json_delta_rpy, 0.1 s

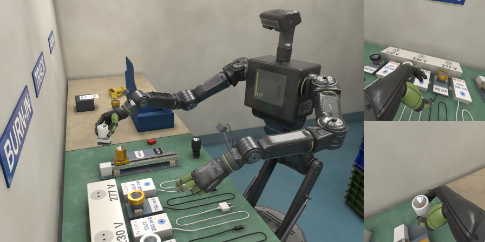R 758 -347 137, 63 41 -66, 54 -84 0, 37, tips 15 21 124, 23 73 125, 6 74 125, -10 42 56, -22 42 51. L 709 167 149, 15 -69 -71, -98 -18 -3, 55, tips 15 -12 124, 24 -82 126, 7 -82 126, -10 -41 66, -21 -39 60. Base. Camera 1218 785 714, -57 -72 -40, -79 62 0

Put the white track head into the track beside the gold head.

{"right": {"position": {"x": 0.6, "y": 0.2, "z": -0.5}, "grip": 0.24}, "left": {"position": {"x": 0.5, "y": 0.1, "z": -0.5}}, "base": {"forward": -11.0, "left": 2.3, "turn_left": -0.6}}
